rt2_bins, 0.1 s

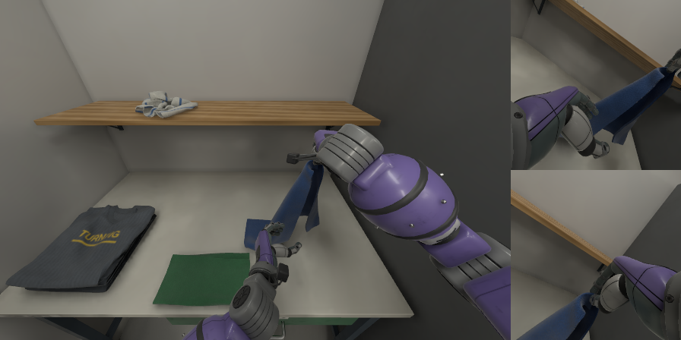R 508 -173 1202, 46 -11 -88, 85 -22 48, 1, tips 15 43 122, 21 59 126, 4 58 125, -13 51 121. L 395 -96 1012, 51 -78 -36, -83 -55 0, 56, tips 15 -11 124, 21 -82 125, 4 -82 125, -13 -83 122. Base. Head 0 34. Camera 93 1 1451, 83 0 -56, 0 -100 0

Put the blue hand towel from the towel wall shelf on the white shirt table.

0 128 128 128 128 128 128 255 128 128 128 128 128 128 128 128 128 128 128 128 133 120 128 127 129 129 110 128 128 128 128 128 128 128 128 128 128 128 128 128 128 128 128 128
